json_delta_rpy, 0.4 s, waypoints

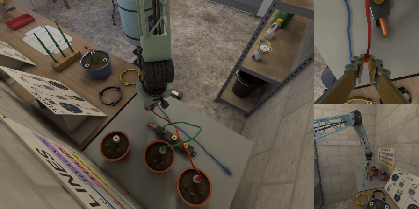R 534 -583 69, -21 11 -97, -45 -89 0, 13. Camera 793 -880 734, -31 42 -86, 82 58 -1

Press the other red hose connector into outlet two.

{"arm": {"position": {"x": 88.2, "y": 0.6, "z": 47.1}, "rotation": {"roll": -11.2, "pitch": -22.2, "yaw": -8.1}, "grip": 0.00}}
